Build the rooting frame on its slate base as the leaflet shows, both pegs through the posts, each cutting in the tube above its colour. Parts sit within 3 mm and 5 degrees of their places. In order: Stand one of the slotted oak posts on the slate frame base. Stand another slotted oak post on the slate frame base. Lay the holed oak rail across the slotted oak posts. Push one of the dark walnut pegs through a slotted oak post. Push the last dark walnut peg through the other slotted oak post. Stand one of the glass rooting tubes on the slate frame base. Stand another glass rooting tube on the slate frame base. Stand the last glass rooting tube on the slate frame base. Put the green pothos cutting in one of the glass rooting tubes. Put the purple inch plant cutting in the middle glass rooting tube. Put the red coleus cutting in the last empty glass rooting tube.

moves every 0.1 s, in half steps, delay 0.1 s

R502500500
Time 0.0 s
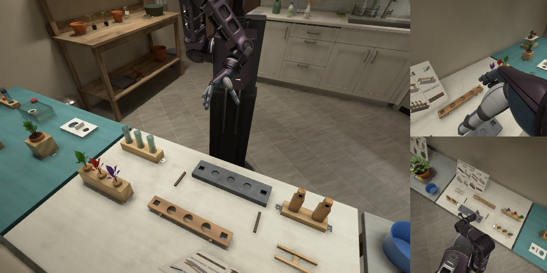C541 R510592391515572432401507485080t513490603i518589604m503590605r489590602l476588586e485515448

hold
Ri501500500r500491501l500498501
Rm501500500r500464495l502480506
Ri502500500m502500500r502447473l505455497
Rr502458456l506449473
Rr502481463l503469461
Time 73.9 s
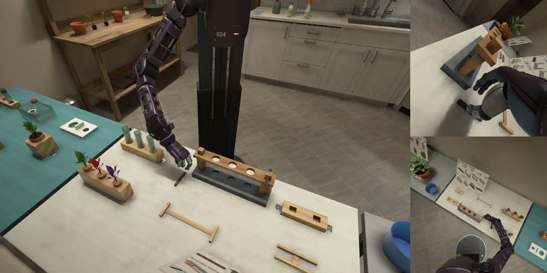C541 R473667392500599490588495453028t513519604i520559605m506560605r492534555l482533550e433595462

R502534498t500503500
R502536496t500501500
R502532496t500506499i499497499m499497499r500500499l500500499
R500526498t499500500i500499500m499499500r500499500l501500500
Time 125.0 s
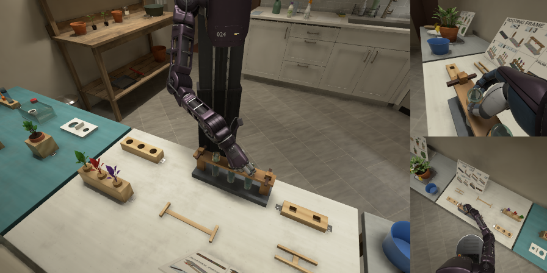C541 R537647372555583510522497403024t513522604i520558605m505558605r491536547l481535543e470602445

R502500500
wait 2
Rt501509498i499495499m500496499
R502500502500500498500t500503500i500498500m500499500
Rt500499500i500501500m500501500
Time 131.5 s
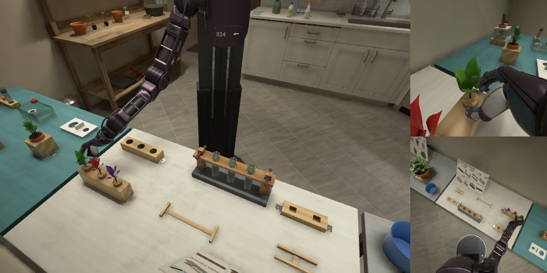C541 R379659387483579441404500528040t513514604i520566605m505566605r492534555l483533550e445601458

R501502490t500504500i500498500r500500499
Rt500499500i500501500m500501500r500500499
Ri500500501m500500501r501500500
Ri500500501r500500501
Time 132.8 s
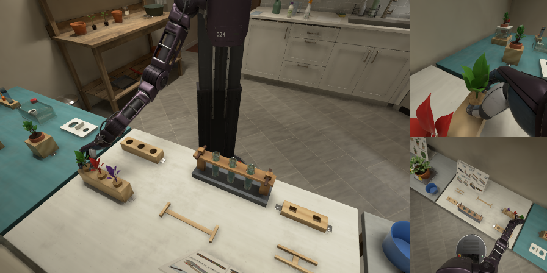C541 R378660384483579441404500528027t513518605i520556606m506560605r492534556l483533550e445598454

Rt501511498r500500497l500500498
R502492500t501511498i500496499m500495499
R502482500t501509499i500495499r500500498l500500498
R502470500t501507499r500500498l500500498
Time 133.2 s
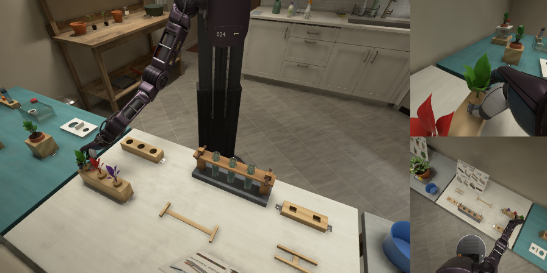C541 R378660384483579441404500528025t513520604i520557606m505560605r492534553l482533548e445599454

R502462502t500505499i499496499m500496499r500500498
R502452502r500500498l500500498
R502440500r500501498l500501498
R504440500t501507499
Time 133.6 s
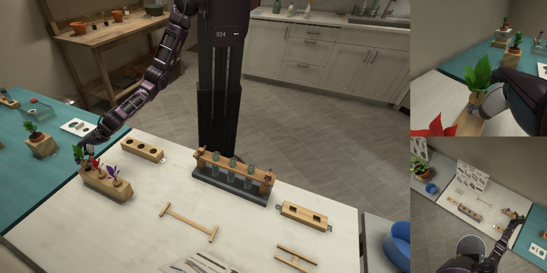C541 R378652384483579441404500528026t513519604i520556605m506559605r492534551l482533546e445601458

R502454500t501508498
R502470500t501507499i500497499r500501499
R502486500
hold
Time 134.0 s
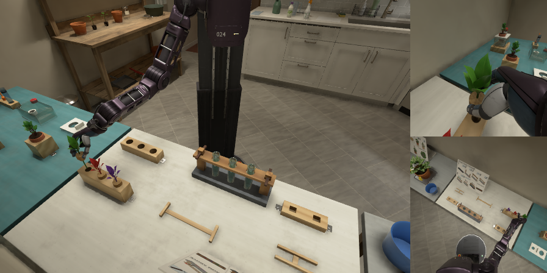C541 R378642384483579441404500528025t513519604i520556605m506559605r492535549l482534545e445602461

hold
R507494509500494500500e491502519
R517490515500486500500
R528486522500478500500
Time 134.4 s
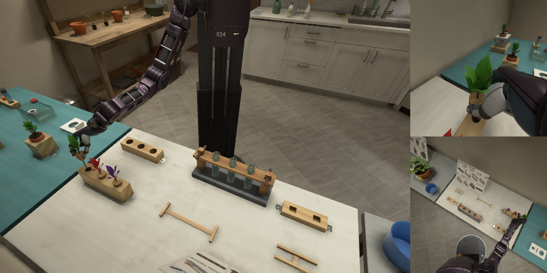C541 R379641385484579441404500526026t513519605i520556605m506559605r492535549l482534544e444602463

R540480527500470500500
R554476526500464502500
R567474523500462502500t501508499
R577474516502462500500t501509498i499496499m499496498r500500499l500501499
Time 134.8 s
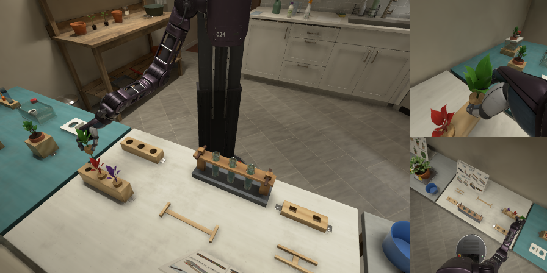C541 R387638390496579439400499506026t513519605i520556605m506559605r492535549l482534544e443605477

R583474510502460500500m499495499r500501499e480492559
R592474503500458500500t501509498r499501498e478488551
R598472497500460500500l500500499e483490537
R601472493502460500500
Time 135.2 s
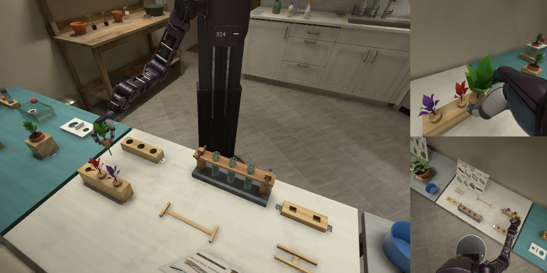C541 R405632392513580441403499477025t513520604i520556605m505559605r492536548l482535544e440605489

R603472492502460500500
R605472492500460498500
R605472492500460498500
R603470492500460500500
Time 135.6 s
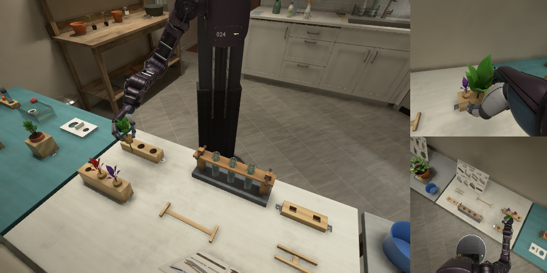C541 R428626391529580448413499450025t513520604i520556605m505559606r491536547l481535543e438603493

R603470492502460500500e479486486
R603472492502460500500t499509498e478486478
R605472492500460500500e484490469
R605472490500460500500
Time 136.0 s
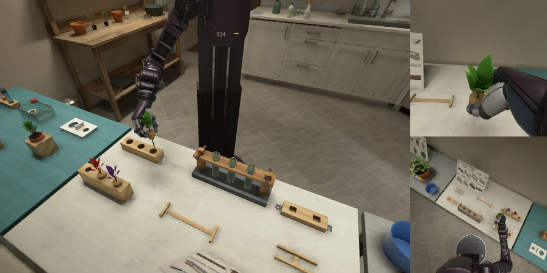C541 R453619390544581461434499425025t513520604i520556605m505559606r491536547l481535543e435601489

R607472488500460500500
R607476486502464500500
R609482484502466500500
R612490478500468500500
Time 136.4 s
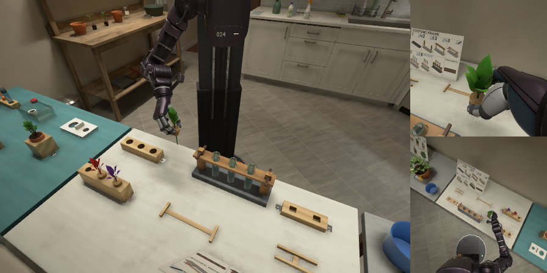C541 R473615389552581473455500411025t512520604i520556605m505559606r491536547l481535543e435601481

R612496476500472500500
R610502474500478500500
R608508470500482500500
R609516468500486500500
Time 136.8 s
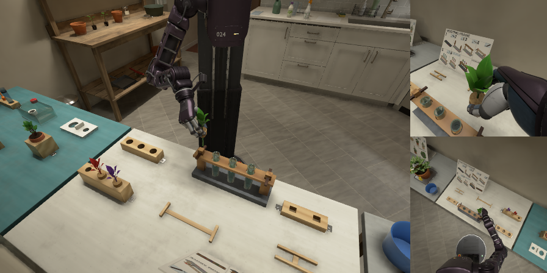C541 R497614385556582485474500403025t512520604i520556605m505559606r491536547l481535543e445604467

R605522466500490500500
R605524466498490500500
R603524465498492500500e569498455
R595524469500494500500e552488452
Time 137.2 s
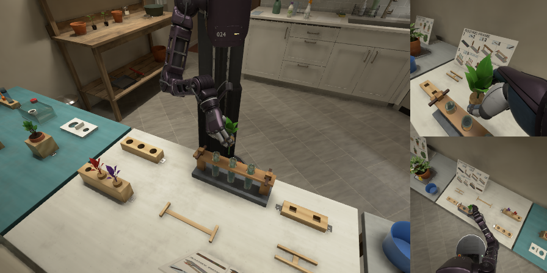C541 R520618377557582490484500401025t512520604i520556605m505559606r491536547l481535543e462607457

R578526474500494500500e531480454
R549534482e512484469
R523542492e505494490
R504548498
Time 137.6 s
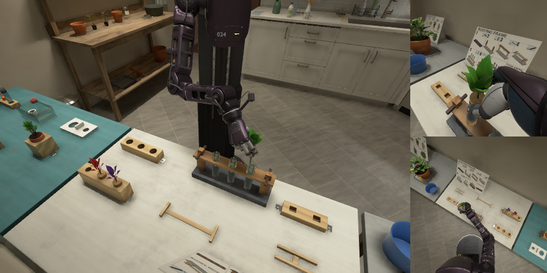C541 R537625372557582493488500401025t512520604i520556605m505559606r491536547l481535543e470604448

R500548502t500507498i500497499
R500544502t500506499i500497500m501496498r500500501l501500501
R502534502
R502520502
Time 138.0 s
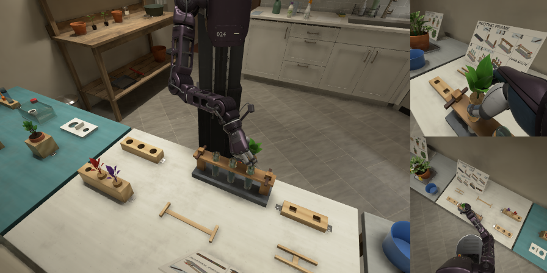C541 R537635371557582493488500401025t512519604i520556605m505559605r491536547l482535543e471605449

Ri499498499r500500501
hold
R502498500
hold
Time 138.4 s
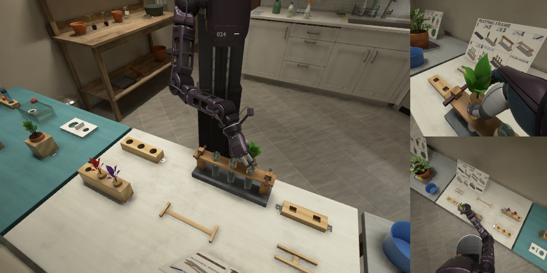C541 R537637372557582493488500401026t512519604i520556605m506559605r491536549l482535544e471605450

R504502500500500498500
R506506500500500496500
R506508500
R504510502
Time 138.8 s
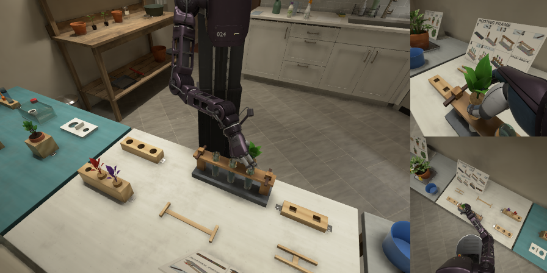C541 R538638371559581493488500401026t512519604i520556605m506559605r491536549l482535544e472605450

R502510502
R502510502
R502508502
R502510502t501507499i500498500m499497499l500499501
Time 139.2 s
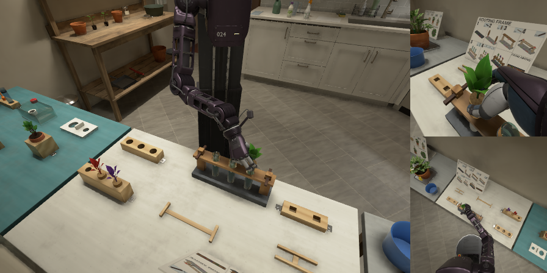C541 R538640371559581493488500401026t512519604i520556605m506559605r491536549l482535544e472605450

R502510502
R502508500
hold
hold
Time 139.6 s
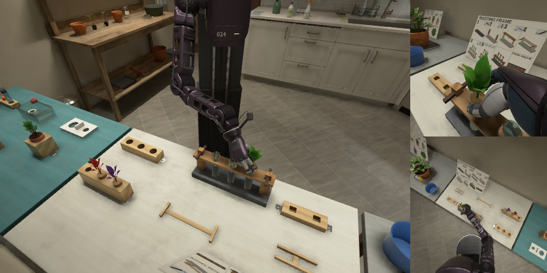C541 R538642371559581493488500401025t513520604i520556606m505559605r491536549l482534545e473605451

R502502502500500500500t500506499
R502504502500500498500t500502500i500499500m500499500
Rt500499500i500501500m500501500
Rt500497500i500504500m500503500
R502500500t500495500i500506500m500505500
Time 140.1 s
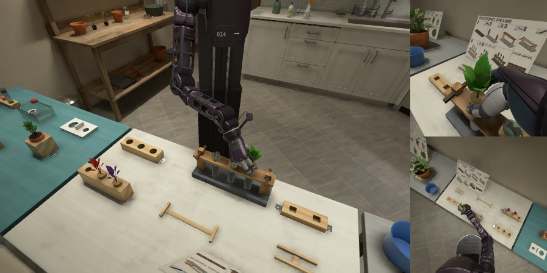C541 R538642371560580493488500401027t513519605i520556606m505560605r491536549l482534545e472606451

Rt500489500i500513500m500512500r500499502l500499502
Rt500491500m500508500r500499504l501498502
Rr500500503l501498503
Rr500500503l501499502
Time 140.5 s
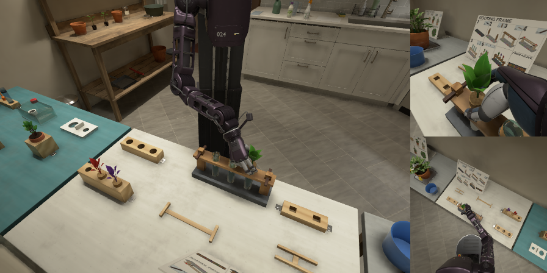C541 R538642371560580493488500401047t513510605i520568606m505570605r491535551l482533546e472606451

R502498502
Rl500500501
Rr500500501
Rl500501501
hold
R494496504r500499501
R480488505l500500501
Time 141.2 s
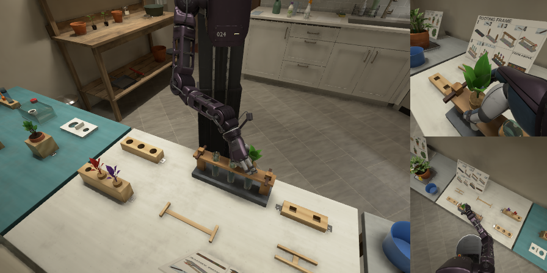C541 R538642371560580493488500401050t513508605i520570606m505570605r491535554l482532549e472606451

R459476507l500500501
R437468509500502500500
R421472512500510500500
R410486517500522500500e445504542
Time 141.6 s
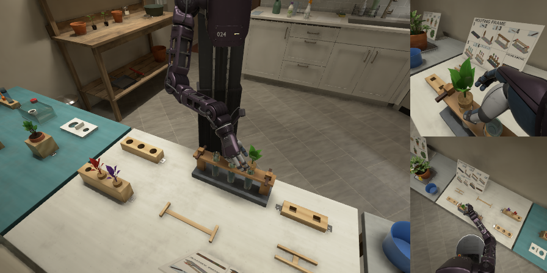C541 R529637373559580492487500401050t513508605i520570606m505570605r491534555l482532550e464605453

R406498521500532500500e454510555
R404506521500536500500e465512562
R408508521498538500500e477512563
R410510521498540500500e485512561
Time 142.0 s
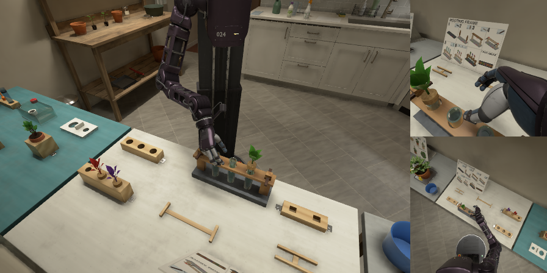C541 R508636376557580480466501406050t513508605i520570606m505570605r491534555l482532550e454607464

R418512522500540500500
R426512523500540500500
R436512521500540502500
R446514522500540502500
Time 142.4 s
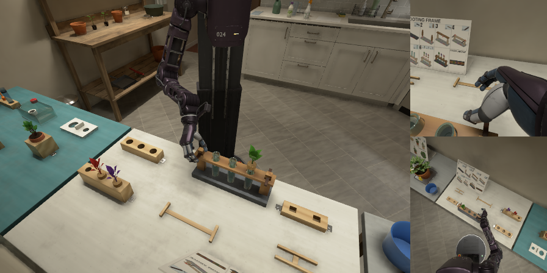C541 R489638380549579464440500420050t513508605i520570606m505570605r491534555l482532550e452610476

R452516523500540500500
R458516521500540500500
R460516521500540500500e536510525
R458516519500540502500
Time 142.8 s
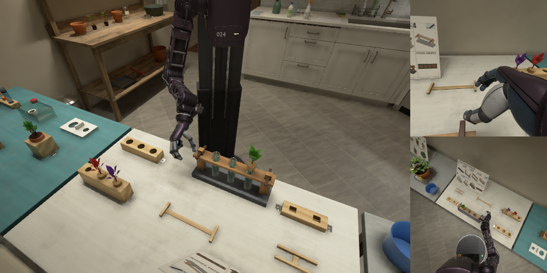C541 R478641385536579451420500440050t513508605i520570606m505570605r491534555l482532550e459612485

R453516515500538502500e521504510
R445516510500538500500e502500498
R436516503500540500500e501500490
R424516496500540500500
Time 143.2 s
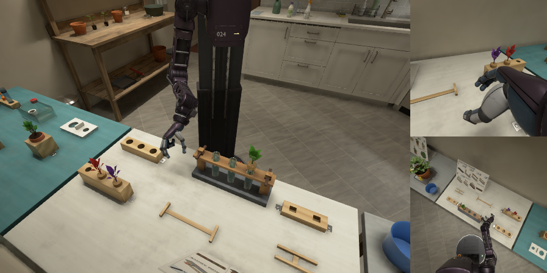C541 R466645388521579443406500466050t513508605i520570606m505570605r491534555l482532550e463613487

R419518490500538500500
R409518487500538502500
R403516481500538502500e491496455
R397516476500536502500e484490445
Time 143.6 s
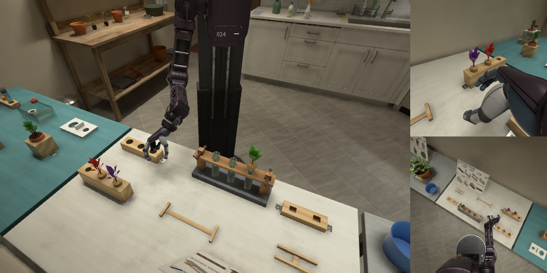C541 R447648386504579439400500494050t513508605i520570606m505570605r491534555l482532550e464613482

R400514475500534500500
R411512477500530500500
R429508483500524500500
R453504489500516502500
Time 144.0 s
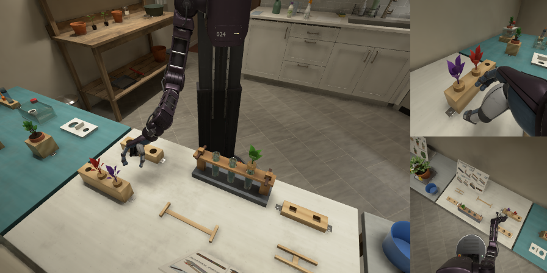C541 R425652381488579440402500520050t513508605i520570606m505570605r491534555l482532550e461611470

R474502494500510502500
R490500499
hold
hold
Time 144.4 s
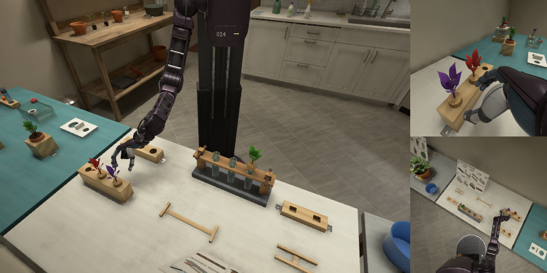C541 R417653379483579441404500528050t513508605i520570606m505570605r491534555l482532550e460609464

R504500500
R501504492t500502500i500499500m500499500
R497510480t500507500i500497500m500497500r500500499l500501499
R492516469t500502500i500499500m500499500r500500501l501500500
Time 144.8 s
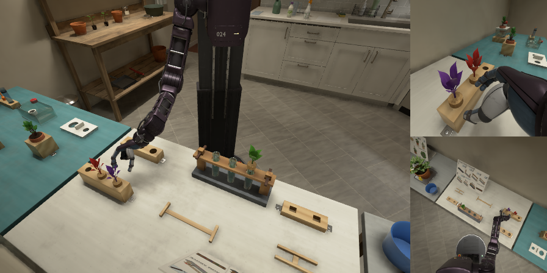C541 R417654378483579441404500528049t513509605i520570606m505570605r491534555l482533550e460609464

R491520465t500506500i500497500m500497500r500500499l501500499
R493516465t500501500i500499500m500499500r500500501l501500500
R494512471t500506500i500496500m500497500r500500499l500500499
R494510477t500501500i500499500m500499500r500500501l500500501
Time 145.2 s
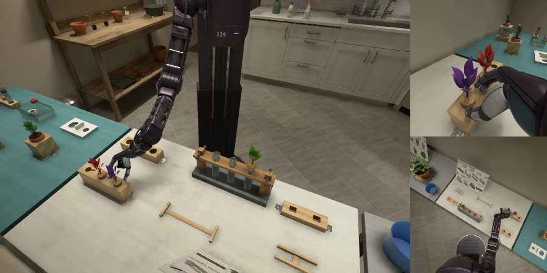C541 R415658370483579441404500528041t513513605i520567606m505567605r491534555l483533550e460605454

R495510482t500506499i500496500m500497500r500500499l500500499
R499506488t500501500i500498500m500499500r500500501l500500501
Rt500506499i500496499m500497499r500500499l500500499
Rt499497500i500499499m500499500r500500501l500500501
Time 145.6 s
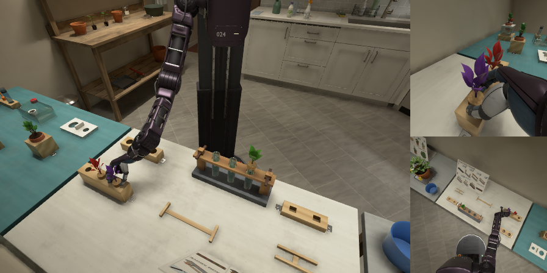C541 R414660366483579441404500528034t513518604i520564606m505565605r492534555l482533550e460601447

R502498502
Ri500501501
hold
Rt500505500i500496500m500496500
Rt500505500i500494499
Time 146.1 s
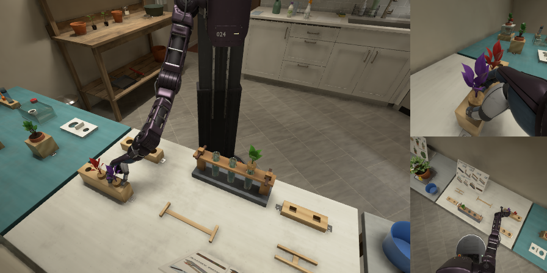C541 R414660367483579441404500528036t512515604i520563606m505564605r492534556l482533550e460601447

Ri500494500m500496500
Rt500504500i500496500m500496500
Rt500501500i500501500m501500500
Rt501506499i499499499m500498499r500500499l500500499
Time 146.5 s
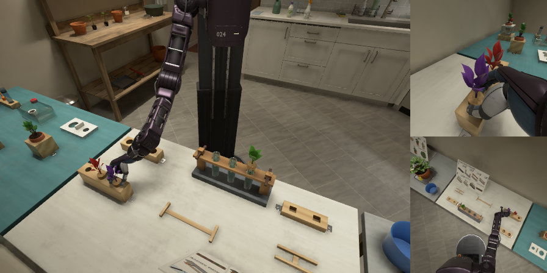C541 R414660367483579441404500528028t513518605i520558605m505560605r492534556l482533550e460601447

Rt501509498i499497499m500497499r500500497l501500498
hold
R502492500t500508498i500495499m500495499l501500498
R502482500r500500498l501500498
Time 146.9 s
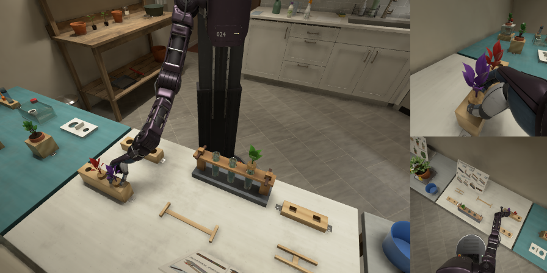C541 R414660367483579441404500528027t513520604i520559605m505560605r492534553l483533548e460601447

R502472502r500500498
R502464504r500500498l500500498
R502452502500500500500
R502440500r500500498l500500498
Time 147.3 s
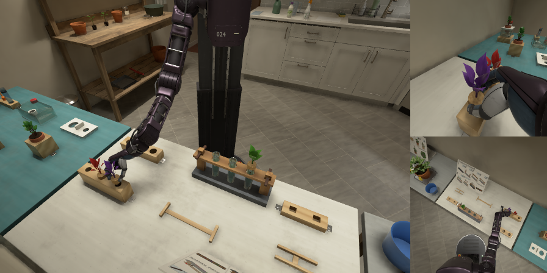C541 R414653367483579441404500528026t513520604i520558605m505560605r492534551l483533546e460602450

R502440500
R502452500
R500470500r500501498l500501499
hold
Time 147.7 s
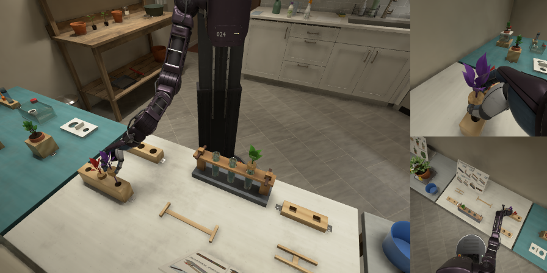C541 R414642367483579441404500528026t513520604i520558605m505560605r492534549l482533545e459604452

hold
hold
R504498502
Rr500501499l500501499
hold
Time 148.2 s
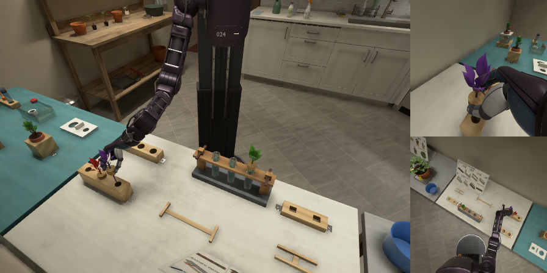C541 R414641367483579441404500528026t513520604i520558605m505560605r492534548l482534544e459604452

R506492496500496500500
R515480487500492500500
R528464476500484500500
R543450465500474500500
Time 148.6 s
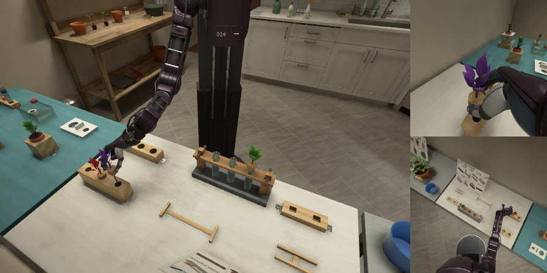C541 R415640365485579441403500525026t513520604i520558605m505560605r492535547l482535543e459604452

R555440460500468500500
R563438461500464500500
R569442465500460500500e492496493
R572448471500460500500e490496497
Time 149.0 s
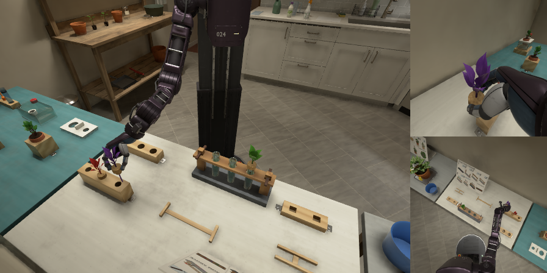C541 R427628357498579439400500503026t513520604i520558605m505560605r492535547l482535543e460603450

R574456479500462500500e492498499
R575462487500460500500
R577470494500460500500
R578476500500460500500
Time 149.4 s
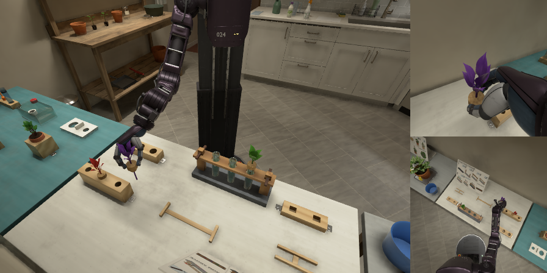C541 R443618352516580442404500474026t513520604i520558605m505560605r492535547l482535543e458602450

R580482506500460500500
R579486510500462500500
R581488510500462500500e491500509
R581488510500460500500
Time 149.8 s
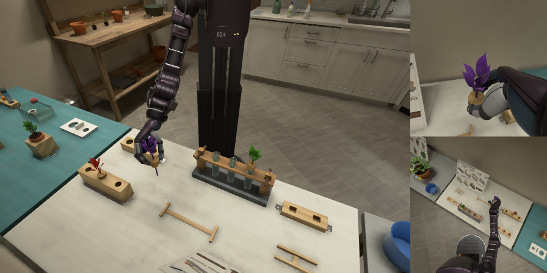C541 R460614353531580449415499447026t513520604i520558605m505560605r492535547l482535543e458603452

R581490514500460498500
R585494518500462498500
R586500526500462500500
R590506533500460500500
